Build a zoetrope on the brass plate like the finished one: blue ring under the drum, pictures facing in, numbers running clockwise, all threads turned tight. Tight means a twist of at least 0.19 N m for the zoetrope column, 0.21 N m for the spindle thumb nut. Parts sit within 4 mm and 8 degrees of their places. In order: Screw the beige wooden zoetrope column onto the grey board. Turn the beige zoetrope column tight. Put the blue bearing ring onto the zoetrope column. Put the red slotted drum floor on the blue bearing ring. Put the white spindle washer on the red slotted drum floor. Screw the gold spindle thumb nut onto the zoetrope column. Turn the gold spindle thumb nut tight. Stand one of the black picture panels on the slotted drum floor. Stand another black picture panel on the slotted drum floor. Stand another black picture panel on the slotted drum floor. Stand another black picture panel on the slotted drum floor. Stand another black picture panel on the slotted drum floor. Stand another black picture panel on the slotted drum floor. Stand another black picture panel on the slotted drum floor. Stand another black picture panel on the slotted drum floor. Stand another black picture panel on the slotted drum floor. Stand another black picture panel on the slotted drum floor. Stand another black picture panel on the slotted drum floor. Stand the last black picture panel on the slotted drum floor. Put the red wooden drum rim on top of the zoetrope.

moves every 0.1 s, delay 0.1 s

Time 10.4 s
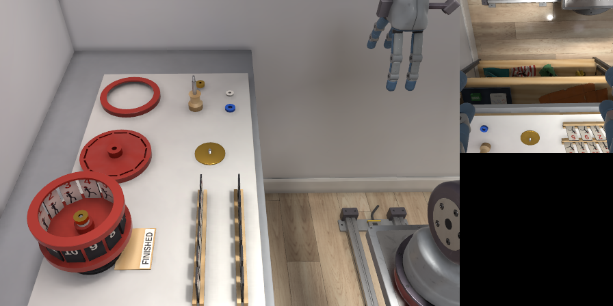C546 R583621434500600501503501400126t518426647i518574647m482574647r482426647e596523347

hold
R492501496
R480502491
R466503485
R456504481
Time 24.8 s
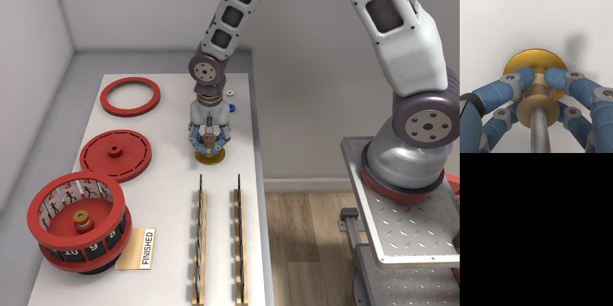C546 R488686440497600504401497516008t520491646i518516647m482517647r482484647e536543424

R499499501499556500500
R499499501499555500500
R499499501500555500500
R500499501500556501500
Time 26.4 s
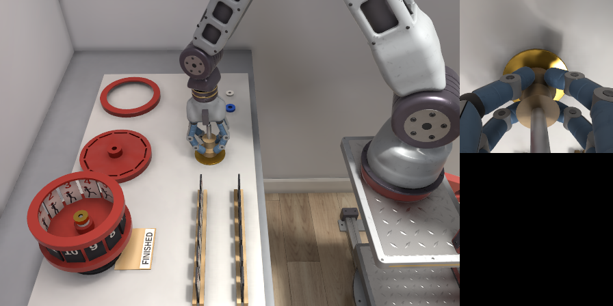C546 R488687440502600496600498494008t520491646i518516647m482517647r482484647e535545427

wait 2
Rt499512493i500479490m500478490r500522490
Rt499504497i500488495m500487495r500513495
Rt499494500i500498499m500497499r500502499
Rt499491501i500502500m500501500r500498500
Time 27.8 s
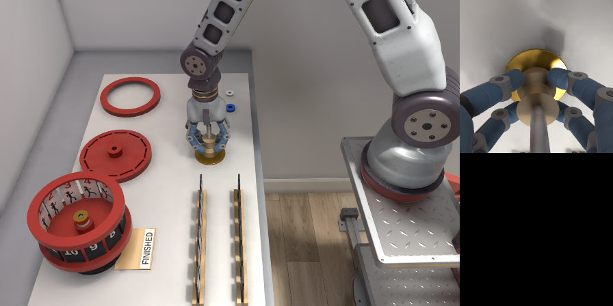C546 R487686440501600498598499519021t518482647i518518647m482518647r482482647e535544426

R501496500501450502500
R500497500501448501500
R500498499500448501500
R500499499500448500500
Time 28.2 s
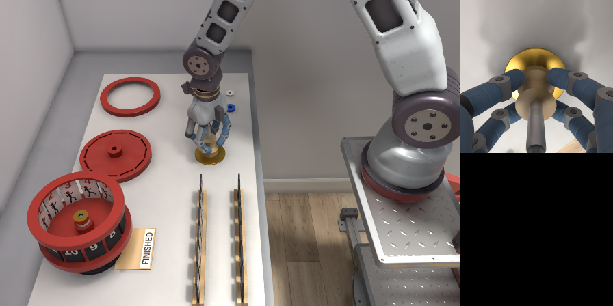C546 R488684440500600500559500581021t518482647i518518647m482518647r482482647e537543425

R500500500500448500500
R500501500500447500500
R500500501500447500500
R500500500500448500500
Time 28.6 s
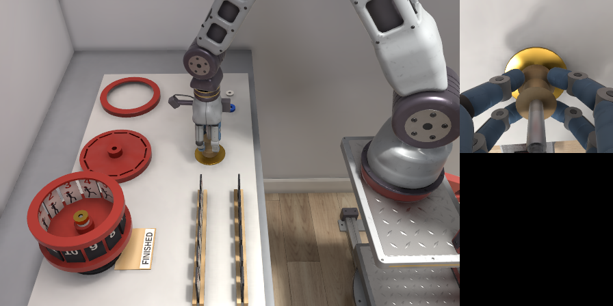C546 R488684440500600500484499599021t518482647i518518647m482518647r482482647e537542425

R500500500500448500500
R500500500500448500500
R500500500500448500500
R500500500500448500500
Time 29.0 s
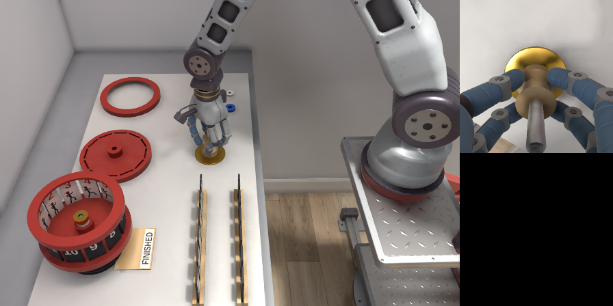C546 R488684440499600500420499560021t518482647i518518647m482518647r482482647e537542425

R500500500500447499500
R500500500500447499500
R500500500500448500500
R500500500500448500500
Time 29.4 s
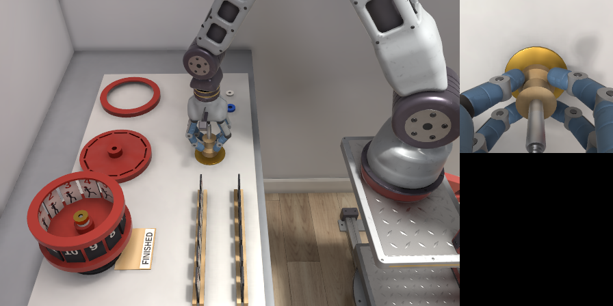C546 R488684440500600500401500486021t518482647i518518647m482518647r482482647e537542425

R500500500500448500500
R500500500500448500500
R500500500500447500500
R499500500500447500500
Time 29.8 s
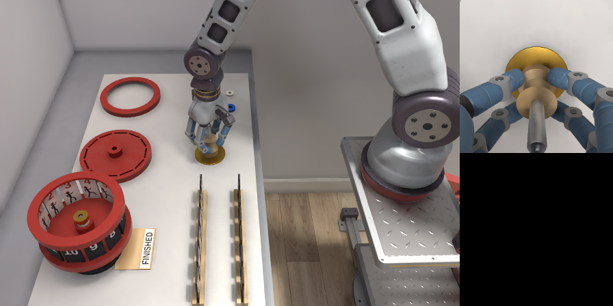C546 R488684440499600500439500420021t518482647i518518647m482518647r482482647e537542425

R500500500500448500500
R500500500500448499500
R500500500500448500500
R500500500500448500500
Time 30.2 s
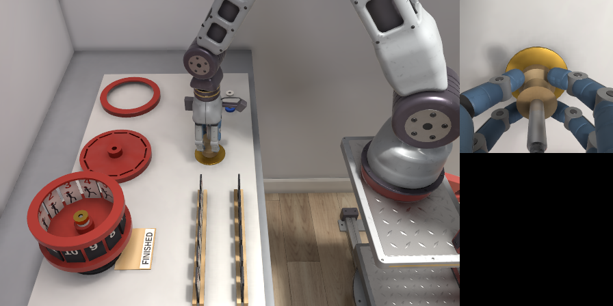C546 R487684440499600500513500401021t518482647i518518647m482518647r482482647e537543425

R500499500500448500500
R500500500500448500500
R500500500500454500500
R500500500500465500500
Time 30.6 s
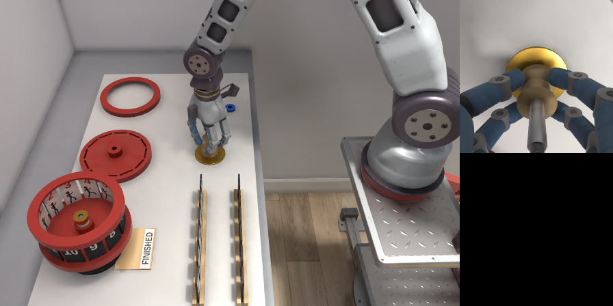C546 R488684440499600500576500435021t518482647i518518647m482518647r482482647e537542425

R500500500500478500500
R500500500500490500500
hold
hold
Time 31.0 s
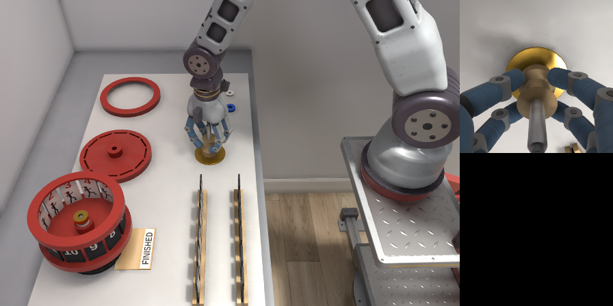C546 R487684440500600500588500452021t518482647i518518647m482518647r482482647e537542425

Rt500502500i500498500m500497500r500502500
Rt500505500i500494500m500494500r500506500
Rt500505500
Rt500505500i500494500m500494500r500506500
Rt500505500i500494500m500494500r500506500
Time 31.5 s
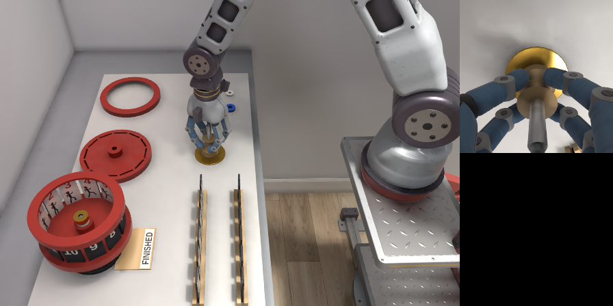C546 R487684440500600500588500452010t518487647i518513647m482513647r482487647e537542425

Rt500505500i500494500m500494500r500506500
Rt500505500i500494500m500493500r500506500
Rt500505500i500494499m500494499r500506499
Rt500505498i500491496m500491496r500508496
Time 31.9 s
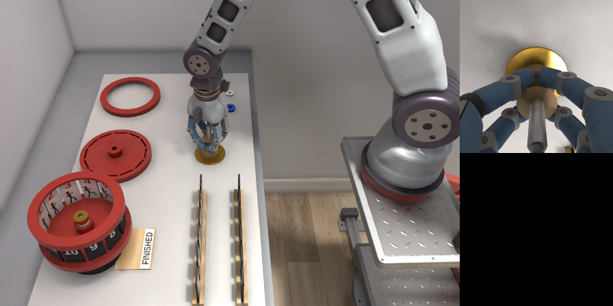C546 R488684440500600500588500452001t518492647i518509648m482508648r482492648e537542425

Rt500516492i500477488m500476487r500523488
Rt500524486i500465478m500465477r500534478
Rt500526484i500463475m500462474r500536475
R500499501500502500500t499523485r500534476
R499499501501513500500
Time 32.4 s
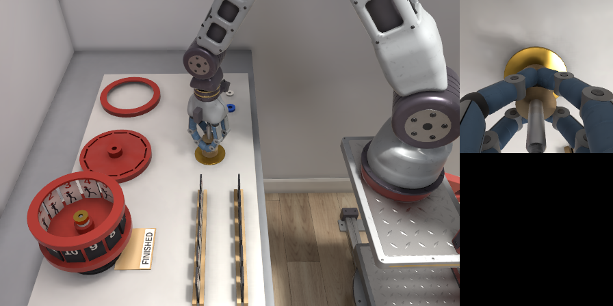C546 R488684440500600499588500452000t520496645i518506646m482506647r482496646e537543426

R499499501501526501500t499522486m500464475
R500499501501539501500
R500500501501548500500
R500500501501552500500
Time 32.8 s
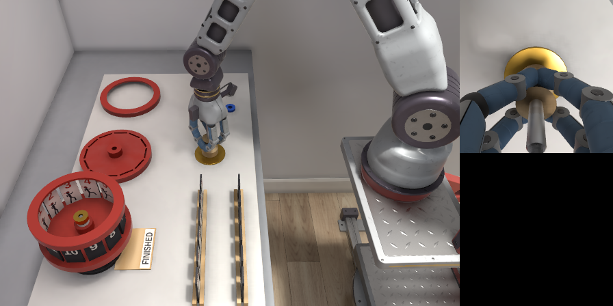C546 R488684440500600500559500419000t520496645i518506646m482506647r482496646e537543425

R500499501501553500500
R500500501500553500500
R500500501500553500500
R500500501501553500500
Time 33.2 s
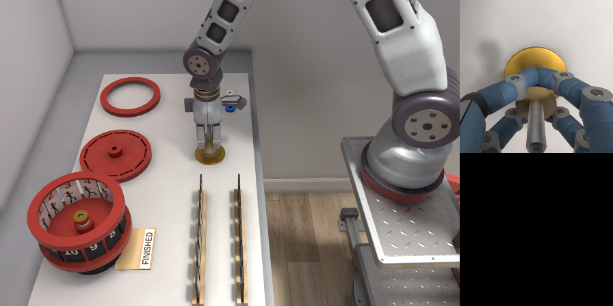C546 R488684440499600499486499401000t520496645i518506646m482506647r482496646e537543426

R500500501501553500500
R500499501501553499500
R500499501500554499500
R500500500500554500500
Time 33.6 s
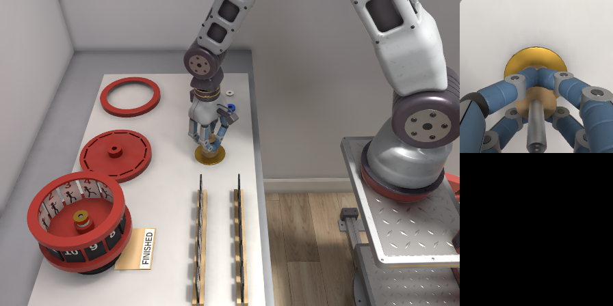C546 R488685440500600500420499440000t520496645i518506646m482506647r482496646e537543426

R501500500501553500500
R501499500500552499500
R500500500500552499500
R500500500500553499500
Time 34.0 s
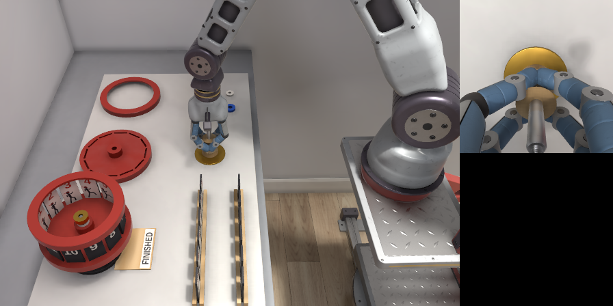C546 R488685440499600500401499514000t520496645i518506646m482506647r482496646e537543425

R500500500500553500500
R500500500500553500500
R500500500499553500500
R500499500499552500500
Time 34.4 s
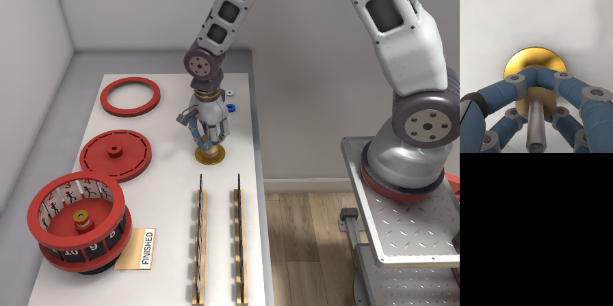C546 R488685440499600501440499580000t520496645i518506646m482505647r482496646e537543425

R500499500500552500500
R500500500500553500500
R500500500499553500500
R500499500499553500500
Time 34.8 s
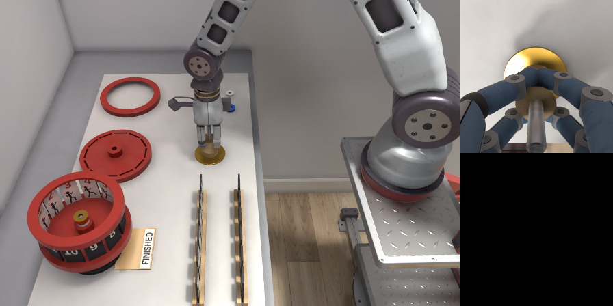C546 R488685440500600501513499599000t520496645i518506646m482505647r482496646e537543425

R499500500500553500500
R499500500500552500500
R499500500500552501500
R499500500500552501500
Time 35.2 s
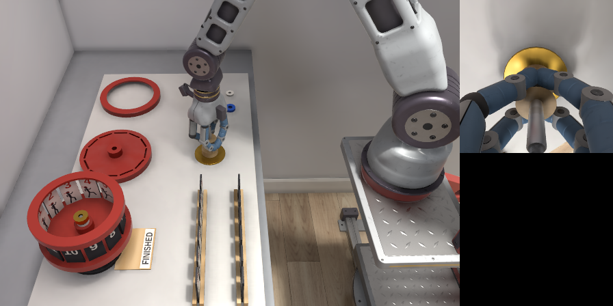C546 R488685440500600500579500561000t520496645i518506646m482505647r482496646e537543425

R499499500500550501500
R499499500500541501500
R499500500500529501500
R499500501500515500500
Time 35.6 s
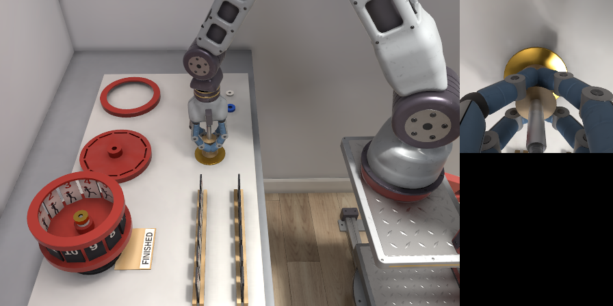C546 R488685440500600500600500500000t520496645i518506646m482506647r482496646e537543425

R499499501500505500500
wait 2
Rt499519488i500468479m500468478r500530480
Rt499507495i500484490m500484490r500514491
Rt499492500i500504498m500505498r500494499
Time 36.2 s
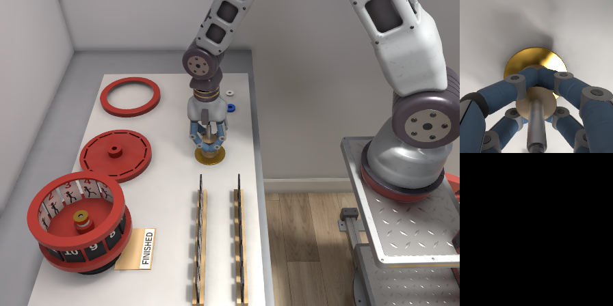C546 R488685440500600500600500491000t520496645i518506646m482506647r482496646e536543425

Rt499486501i500512500m500512500r500486501
Rt499486502i500513501r500485502
R500499500t499490502i500513502m500510502r500486502
Rt500497501i500505501m500505501r500494501
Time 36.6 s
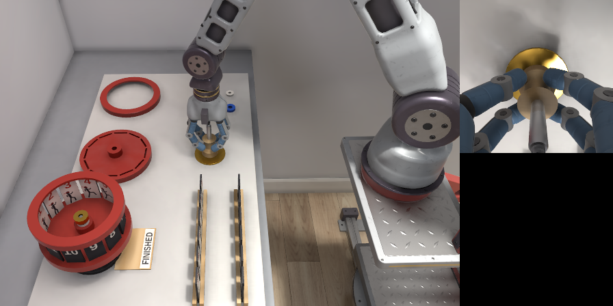C546 R487684440500600500600500491020t519481646i518518646m482517646r482482647e537543425

Rt500501500i500501500m500502500r500499500
R500500500500493500500i500498500r500502500
R500500500500481500500t500501500m500499500
R500500500500467500500
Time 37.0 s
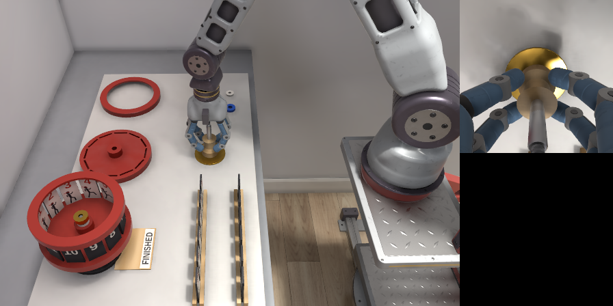C546 R487684440500600500600500504021t519482647i518519647m482518647r482481647e537543425

R501500500500456500500
R501500500500450500500
R500500500500448500500
R500500500500448500500
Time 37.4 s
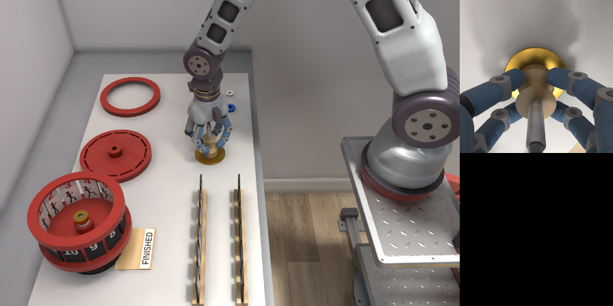C546 R488685440500600500573500568020t519482647i518518647m482518647r482481647e537543425

R500500500500448500500
R500500500500448500500
R500500500499447500500
R500500500499447500500
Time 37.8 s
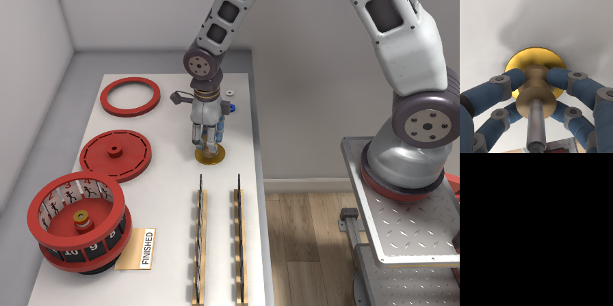C546 R488684440500600500504500600020t519482647i518518647m482518647r482481647e537543425

R500500500500448500500
R500500500500448500500
R500500500500448500500
R500500500500448500500
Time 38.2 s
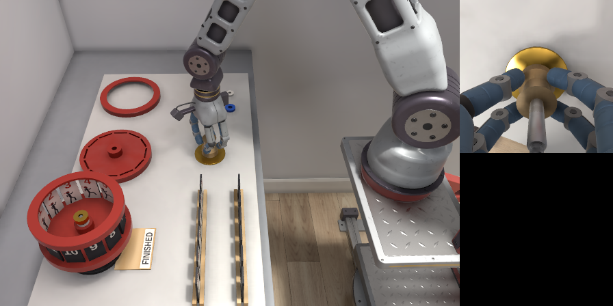C546 R488685440500600500433500574020t519482647i518518647m482518647r482481647e537543425

R500500500500448500500
R500500500500448500500
R500500500500447500500
R500500500500447500500
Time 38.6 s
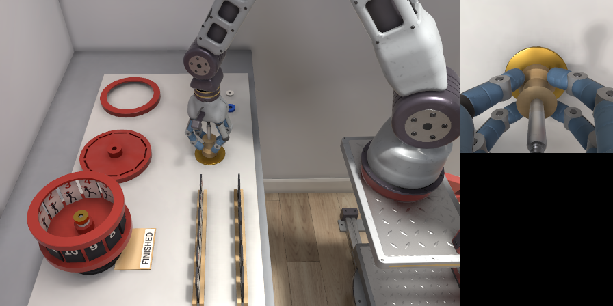C546 R488685440500600500400500505020t519482647i518518647m482518647r482481647e537543425

R499500500500448500500
R500500500500448500500
R500500500500448500500
R500500500500448500500
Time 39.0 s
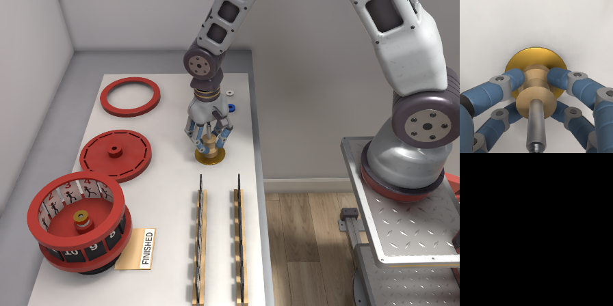C546 R488684440499600500425500434020t519482647i518518647m482518647r482481647e537542425

R500500500500448500500
R500500500500447500500
R500500500500447500500
R500500500500448500500
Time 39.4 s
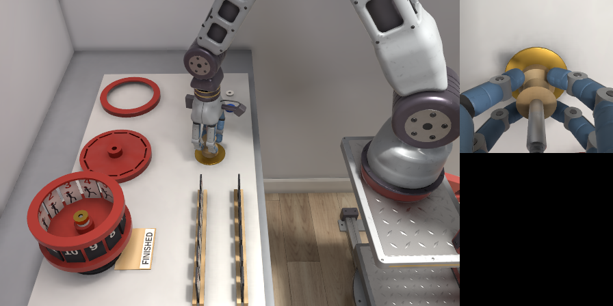C546 R488685440499600500493500400020t519482647i518518647m482518647r482481647e537543425

R500500500500448500500
R500500500500448500500
R500500500501448500500
R500500500501454500500
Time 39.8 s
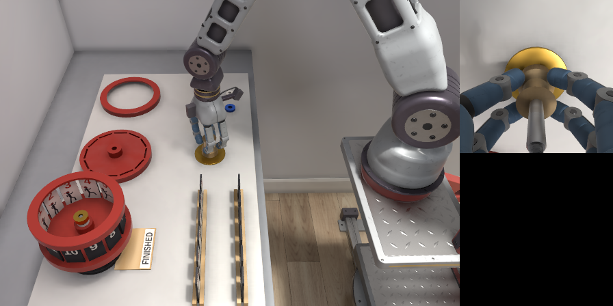C546 R488685440499600500565501424020t519482647i518518647m482518647r482481647e537543425

R500500500500465500500
R500500500500478500500
hold
R500500500500498500500
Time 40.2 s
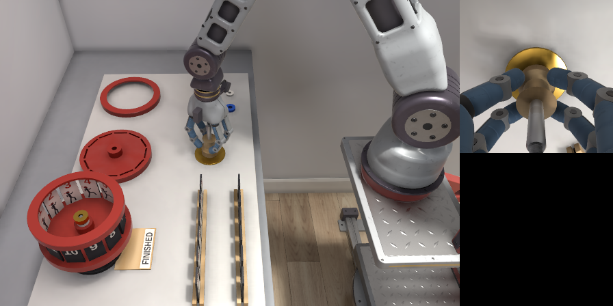C546 R488685440499600500587501451020t519482647i518518647m482518647r482481647e537542425

hold
hold
Rt500504500i500496500m500496500r500504500
Rt500505500i500495500m500494500r500506500
Rt500505500i500495500
